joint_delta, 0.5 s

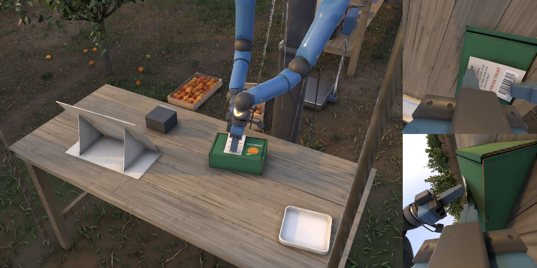R joints -18 -12 83 95 -13 -6, 505 -26 103, 82 50 -28, -27 -10 -96, 0. L joints -22 27 63 0 -78 -52, 602 3 102, 20 -8 -98, -94 -29 -17, 0. Torso joints 798. Base. Camera 1692 539 1120, -67 -43 -61, -52 86 -3

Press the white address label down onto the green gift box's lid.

R501502497502498498499 L500504468500528500500 B500500500
